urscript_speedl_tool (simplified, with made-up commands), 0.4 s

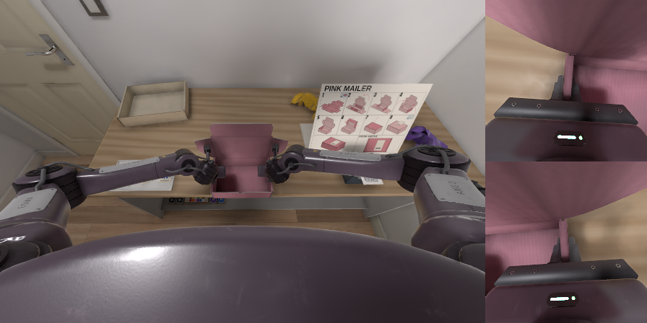R 115 684 346, 0 88 47, 100 0 1, 10. L -123 685 340, 0 89 46, 100 0 1, 9. Base. Head 0 60. Camera 1551, 0 87 50, 100 0 0

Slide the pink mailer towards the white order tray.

right: speedl(in_tool([0.035, -0.112, 0.016, -0.01, 0.01, 0.01]), a=5)
right: rq_move(255)
left: speedl(in_tool([0.040, -0.111, 0.020, -0.01, 0.00, 0.03]), a=5)
left: rq_move(255)
set_base([0.000, 0.000, 0.000])
set_head([0.00, 0.00])
